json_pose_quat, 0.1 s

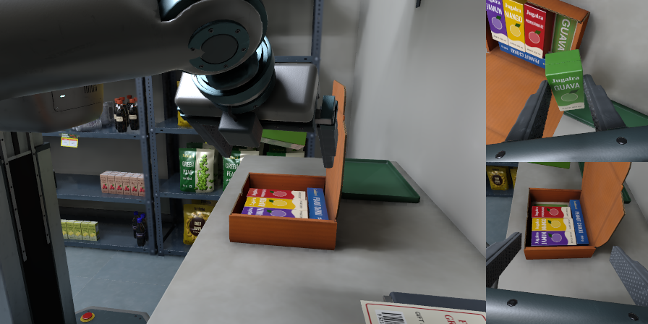R 609 -320 1048, 15 80 -58, 98 -18 0, 128. L 569 25 1026, 49 -24 -84, -30 85 -42, 47. Base. Camera 635 -774 1166, -14 95 -28, 99 15 0
{"right": {"position": [0.609, -0.320, 1.048], "rotation": [0.292, -0.685, -0.568, -0.350], "gripper": 0.128}, "left": {"position": [0.569, 0.025, 1.026], "rotation": [0.222, -0.204, 0.937, -0.176], "gripper": 0.047}, "base": [0.000, 0.000, 0.000]}

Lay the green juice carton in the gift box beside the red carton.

{"right": {"position": [0.609, -0.321, 1.048]}, "left": {"position": [0.568, -0.030, 1.005], "rotation": [0.282, -0.083, 0.953, -0.078], "gripper": 0.044}}
